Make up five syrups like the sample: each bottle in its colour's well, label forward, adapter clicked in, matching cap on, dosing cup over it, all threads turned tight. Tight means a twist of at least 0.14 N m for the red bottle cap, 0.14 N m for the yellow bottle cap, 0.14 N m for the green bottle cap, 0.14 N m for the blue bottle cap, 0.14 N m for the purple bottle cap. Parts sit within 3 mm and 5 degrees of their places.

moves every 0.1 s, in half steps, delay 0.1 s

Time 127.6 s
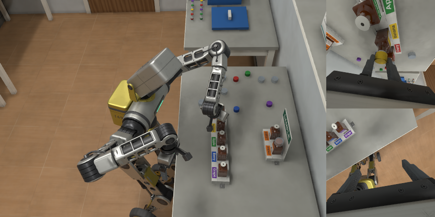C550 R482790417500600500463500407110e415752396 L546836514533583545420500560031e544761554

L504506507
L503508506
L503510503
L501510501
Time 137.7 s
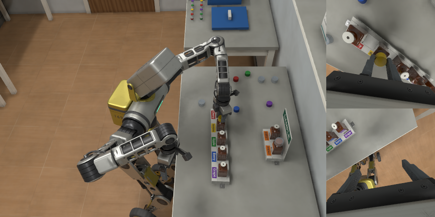C550 R482790417500600500463500407110e415752396 L546842515500600500514500401031e544782587

L501506501501612501500e501504499
L501506501501612501500
L501506501501614499500
L501506501501614499500
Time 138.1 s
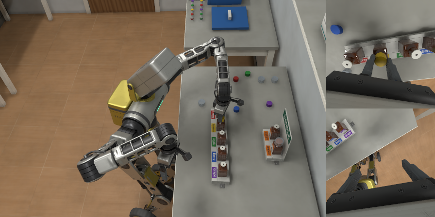C550 R482790417500600500463500407110e415752396 L546842515500600500438500422031e545783587

L500506503501608501500e501502496
L500506503501574501500
L499506501501532499500
hold
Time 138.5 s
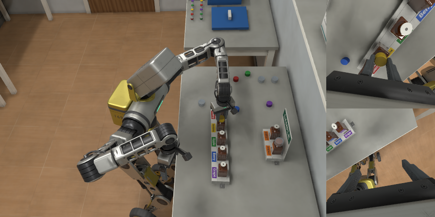C550 R482790417500600500463500407110e415752396 L546842515500600500403500474031e545783587

hold
L500500500500500500500
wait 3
L500500500500500500515
hold
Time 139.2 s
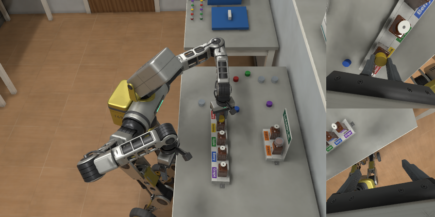C550 R482790417500600500463500407110e415752396 L546842515500600500403500475042e545783587

hold
L500502500501474501500
L501504501501430501500
L501506501500400500500
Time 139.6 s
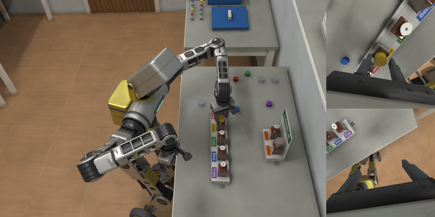C550 R482790417500600500463500407110e415752396 L546842515500600500408500461046e545783587

L500504500501392499500e500492500
L499500501500392500500
L500498500500390500500
L500500500500390500500
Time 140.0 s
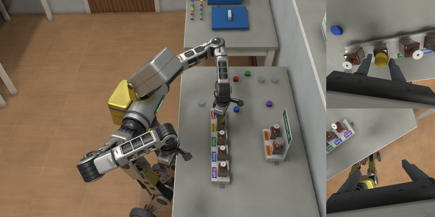C550 R482790417500600500463500407110e415751396 L546842515500600500463500407046e545782587

L500500500500390500500e499490496
L500500500500390500500
L500500500500392500500
L500500500500392500500
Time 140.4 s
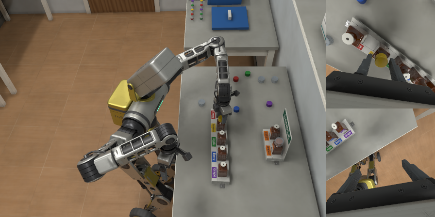C550 R482790417500600500463500407110e415752396 L546842515500600500551500414046e544781587

L500500500500390500500e499490499
L500500500501390499500
L500500500501390499500
L500500500500392500500
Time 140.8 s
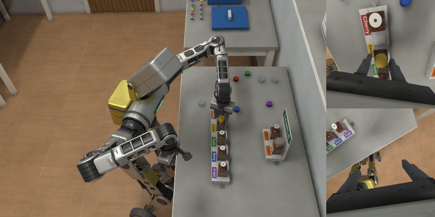C550 R482790417500600500463500407110e415751396 L546842515500600501597500477046e544779586

L500500500500392500500e499494499
L500500500500390500500
L500500500500390500500
L500500500500418500500e499490499
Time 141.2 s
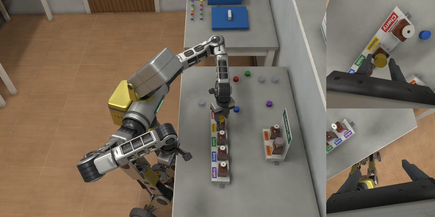C550 R482790417500600500463500407110e415752396 L546842515500600500584500555046e544779586

L500500500500462500460
L500500500500492500460
L500500500500500500460
L500500500501500499490
